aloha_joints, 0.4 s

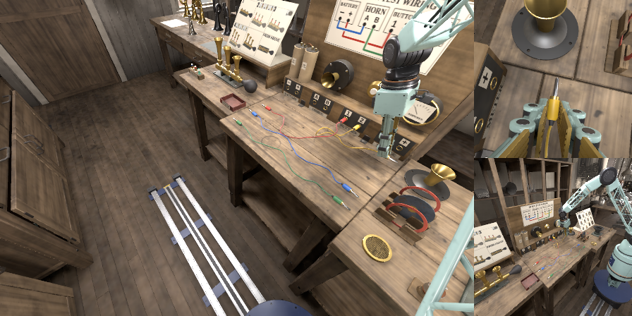R joints -1 34 104 -22 54 132, 726 -88 80, -15 -31 -94, -91 43 1, 15. Torso joints 26. Camera 53 239 603, 61 25 -75, 37 -93 0
[-0.021, 0.592, 1.819, -0.389, 0.934, 2.295, 0.09, 0.026]

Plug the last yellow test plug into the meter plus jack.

[-0.031, 0.551, 1.900, -0.490, 0.816, 2.100, 0.00, 0.026]
